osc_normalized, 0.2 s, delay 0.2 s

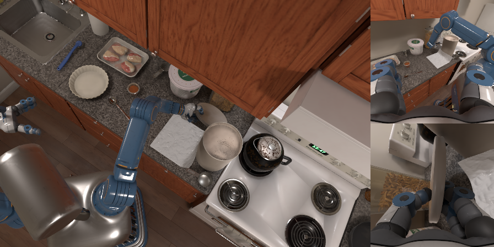R 406 -636 166, -16 -89 -43, -35 45 -82, 0, tips 0 -10 114, 15 10 115, -15 9 114. L 361 110 506, 13 -96 -25, -98 -16 13, 115, tips 0 72 116, 15 -71 117, -15 -71 117. Camera -145 -278 1534, 34 -18 -92, -20 -97 11

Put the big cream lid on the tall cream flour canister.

[0.005, 0.088, 0.244, -0.126, -0.062, -0.121, 1.00, 0.000, 0.000, 0.000, 0.000, 0.000, 0.000, 0.000, 0.000, 0.000, 0.000, 0.000, 0.000, 0.000, 0.000, 0.000, -1.00, 0.000, 0.000, 0.000, 0.000, 0.000, 0.000, 0.000, 0.000, 0.000]
